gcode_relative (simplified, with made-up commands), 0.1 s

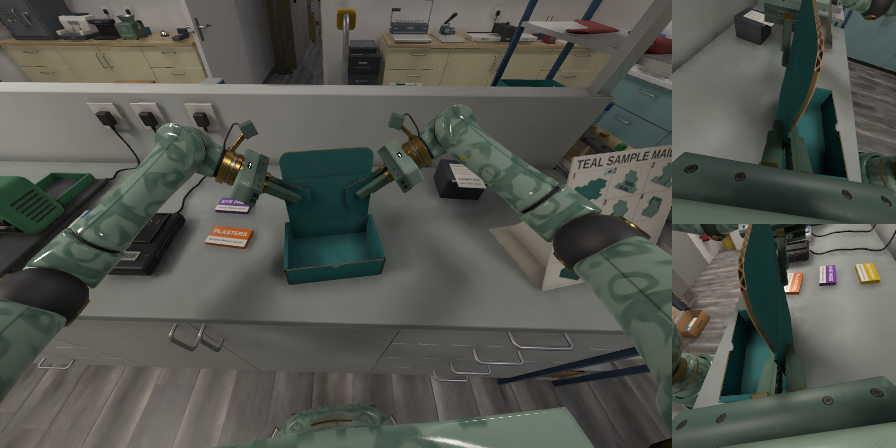R 540 -97 152, -11 80 -58, 99 13 0, 6. L 533 53 156, 0 -82 -57, -100 0 0, 6. Base. Head -5 49. Camera 155 -7 483, 66 -6 -75, -8 -100 0

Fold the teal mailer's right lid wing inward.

T1 G91 G1 X0.0 Y0.0 Z0.0 A0.0 B0.0 C0.0 S4.0
T2 G91 G1 X0.0 Y0.0 Z0.0 A0.0 B0.0 C0.0 S0.0
